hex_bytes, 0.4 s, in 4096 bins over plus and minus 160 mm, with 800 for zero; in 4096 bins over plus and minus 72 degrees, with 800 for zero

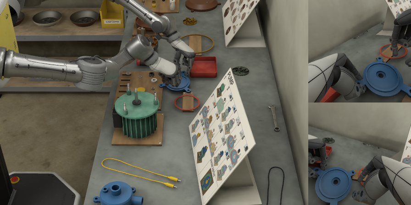R 25 1193 1758, 10 97 22, 92 -1 -39, 14, tips 15 29 134, 16 72 135, 7 47 80, -11 43 71. L 77 1223 1881, -12 96 -27, -92 0 40, 3, tips 16 -37 134, 17 -64 135, 7 -49 68, -11 -46 60. Base. Camera 1246, -2 59 81, 100 4 0

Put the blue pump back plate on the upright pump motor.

7E0804929800800800DD7800800800800800800800800800800800800800800800800800800FFF800800800800800800800800800800800800800800800
